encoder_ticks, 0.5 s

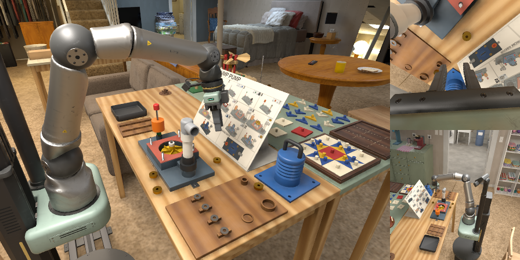R joints 62 21 61 95 -31 70 47, 521 -161 172, 10 -19 -98, 66 75 -8, 31. Torso joints 374. Base. Camera 105 -767 542, 42 78 -47, 88 -48 -1
2752,2291,2739,3134,1695,2842,2581,31,374,0,0,2048

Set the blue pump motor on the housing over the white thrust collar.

2607,2417,2589,2906,1565,2859,2868,31,373,0,0,2048
